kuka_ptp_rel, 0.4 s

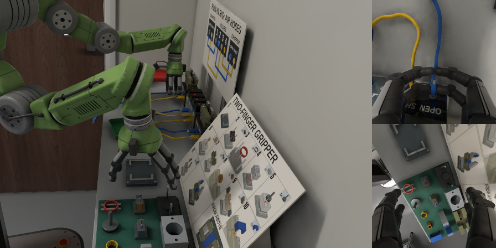R joints 39 -40 81 82 116 161 105, 357 -379 137, 15 4 -99, 85 -52 11, 126, tips 18 -74 147, 18 74 147, -18 74 147, -18 -74 147. L joints 11 46 5 45 147 122 28, 644 268 32, -2 -17 -98, 17 97 -18, 0, tips 19 8 130, 18 -6 130, -18 -12 129, -18 11 129. Torso joints 747. Base. Camera 185 -992 642, 34 80 -49, 94 -34 10

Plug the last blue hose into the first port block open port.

R: PTP_REL {A1 -0.30, A2 0.55, A3 -0.21, A4 -0.42, A5 -0.09, A6 -0.03, A7 0.26}
L: PTP_REL {A1 -0.46, A2 5.95, A3 -3.89, A4 -5.94, A5 3.14, A6 -5.71, A7 3.03}
SET_base({forward -0.2, left 0.1, turn_left 0.05})
